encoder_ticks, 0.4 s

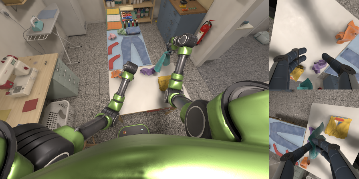R joints 21 29 106 26 -82 145, 674 -392 1238, 33 -9 -94, -90 -34 -28, 0, tips 0 -12 144, 12 2 147, -12 5 146. L joints -33 20 96 -32 -85 -126, 580 -38 1086, 10 -9 -99, 91 41 5, 41, tips 0 29 145, 12 -28 146, -12 -28 147. Torso joints 786. Base. Head -9 63. Camera 97 -12 1771, 45 -7 -89, -15 -99 0
2285,2376,3249,2342,1114,3695,0,0,-12,144,12,2,147,-12,5,146,1674,2276,3140,1689,1085,609,41,0,29,145,12,-28,146,-12,-28,147,786,0,0,2048,1949,2765

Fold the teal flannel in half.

2285,2376,3250,2341,1114,3696,0,0,13,130,12,-20,134,-12,-16,135,1674,2275,3140,1689,1085,609,40,0,29,145,12,-28,147,-12,-29,147,786,0,0,2048,1949,2765
